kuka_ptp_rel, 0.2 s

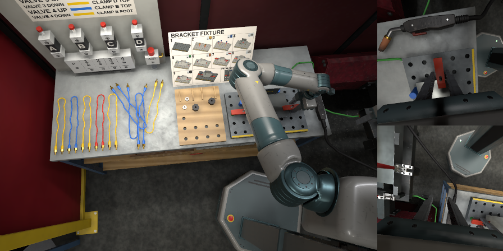R joints 83 43 -93 125 -99 87 -118, 486 -183 161, 0 0 -100, -34 94 0, 46. L joints 75 29 -99 107 -108 78 10, 535 102 46, 0 0 -100, -94 -33 0, 35. Torso joints 789. Base. Camera -40 532 1199, 29 6 -96, 24 -97 2

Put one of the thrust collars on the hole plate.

L: PTP_REL {A1 0.47, A2 0.06, A3 0.26, A4 0.41, A5 0.52, A6 0.42, A7 0.16}
